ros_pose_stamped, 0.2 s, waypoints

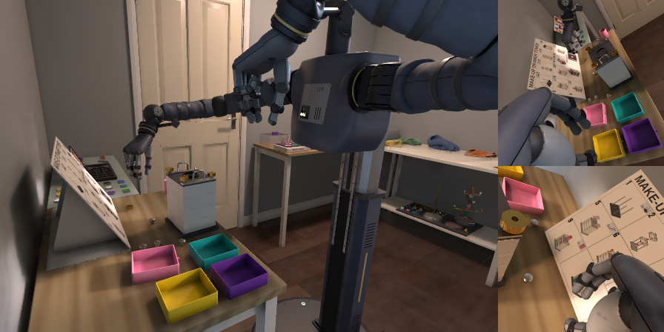R 593 -297 153, 0 1 -100, 66 75 1, 32, tips 15 23 124, 24 70 126, 6 70 126, -10 41 66, -21 39 59. L 420 249 398, 0 0 -100, -34 94 0, 26, tips 15 -26 124, 24 -67 125, 6 -67 125, -10 -40 66, -21 -39 60. Base. Camera 649 680 437, -41 -87 -26, -91 42 3
right_pose: {position: {x: 0.5926, y: -0.2966, z: 0.1531}, orientation: {x: -0.351, y: -0.936, z: -0.005, w: 0.002}}
right_gripper: {position: 0.0321}
right_thumb: {thumb_x: 0.0147, thumb_y: 0.0233, thumb_z: 0.1243}
right_index: {index_x: 0.0238, index_y: 0.0704, index_z: 0.1257}
right_middle: {middle_x: 0.0061, middle_y: 0.0705, middle_z: 0.1258}
right_ring: {ring_x: -0.0098, ring_y: 0.0407, ring_z: 0.0656}
right_little: {little_x: -0.0215, little_y: 0.0387, little_z: 0.0594}
left_pose: {position: {x: 0.4197, y: 0.2488, z: 0.3975}, orientation: {x: -0.174, y: 0.985, z: 0.001, w: 0.000}}
left_gripper: {position: 0.0261}
left_thumb: {thumb_x: 0.0147, thumb_y: -0.0260, thumb_z: 0.1243}
left_index: {index_x: 0.0239, index_y: -0.0670, index_z: 0.1254}
left_middle: {middle_x: 0.0064, middle_y: -0.0673, middle_z: 0.1250}
left_ring: {ring_x: -0.0097, ring_y: -0.0403, ring_z: 0.0662}
left_little: {little_x: -0.0211, little_y: -0.0388, little_z: 0.0598}
base: {forward: 0.0000, left: 0.0000, turn_left: 0.000}

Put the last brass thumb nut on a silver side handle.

right_pose: {position: {x: 0.6129, y: -0.3197, z: 0.1169}, orientation: {x: -0.428, y: -0.904, z: -0.001, w: 0.000}}
right_gripper: {position: 0.0325}
right_thumb: {thumb_x: 0.0148, thumb_y: 0.0229, thumb_z: 0.1251}
right_index: {index_x: 0.0237, index_y: 0.0704, index_z: 0.1257}
right_middle: {middle_x: 0.0060, middle_y: 0.0705, middle_z: 0.1257}
right_ring: {ring_x: -0.0098, ring_y: 0.0407, ring_z: 0.0652}
right_little: {little_x: -0.0213, little_y: 0.0386, little_z: 0.0594}
left_pose: {position: {x: 0.4197, y: 0.2490, z: 0.3974}, orientation: {x: -0.174, y: 0.985, z: 0.001, w: 0.000}}
left_thumb: {thumb_x: 0.0149, thumb_y: -0.0259, thumb_z: 0.1243}
left_index: {index_x: 0.0238, index_y: -0.0670, index_z: 0.1254}
left_middle: {middle_x: 0.0062, middle_y: -0.0682, middle_z: 0.1250}
left_ring: {ring_x: -0.0098, ring_y: -0.0406, ring_z: 0.0661}
left_little: {little_x: -0.0208, little_y: -0.0387, little_z: 0.0598}
